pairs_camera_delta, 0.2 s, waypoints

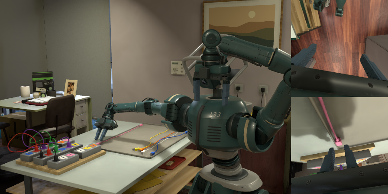R -274 243 2077, -31 83 -47, 88 6 -47, 24. L 225 9 1218, 1 99 17, 67 12 -74, 110. Base. Camera 633, -1 -99 -17

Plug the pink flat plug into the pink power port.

R: position x=-1 y=+11 z=+0 rotation rx=-7.8 ry=-1.8 rz=+4.0 | L: position x=+0 y=+0 z=+0 | base forward=+0 left=+0 turn_left=+0.0
